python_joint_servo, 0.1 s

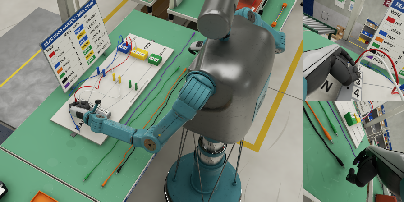R joints -39 36 3 137 -7 -60 23, 275 -371 33, 6 -36 -93, 100 5 4, 5, tips 18 32 106, 18 62 108, 7 43 74. L joints 22 15 -4 67 69 -23 18, 625 238 56, 50 -77 -41, -84 -54 0, 1, tips 19 -34 107, 19 -54 109, 6 -45 62. Torso joints 392. Base. Camera -252 1070 1443, 32 -56 -77, -87 -49 -1
right.servo_j([-0.678, 0.621, 0.056, 2.393, -0.124, -1.052, 0.410])
right.gripper.move(0.005)
right.move_thumb(0.018, 0.032, 0.106)
right.move_index(0.018, 0.062, 0.108)
right.move_middle(0.007, 0.043, 0.074)
left.servo_j([0.389, 0.268, -0.078, 1.165, 1.201, -0.409, 0.313])
left.gripper.move(0.001)
left.move_thumb(0.019, -0.034, 0.107)
left.move_index(0.019, -0.054, 0.109)
left.move_middle(0.006, -0.045, 0.062)
torso.move(0.392)
base.move(0.000, 0.000, 0.000)

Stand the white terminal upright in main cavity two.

right.servo_j([-0.677, 0.622, 0.055, 2.393, -0.123, -1.054, 0.410])
right.gripper.move(0.006)
right.move_index(0.017, 0.061, 0.107)
left.servo_j([0.390, 0.267, -0.081, 1.152, 1.221, -0.405, 0.292])
left.gripper.move(0.000)
left.move_thumb(0.020, -0.046, 0.100)
left.move_index(0.022, -0.042, 0.102)
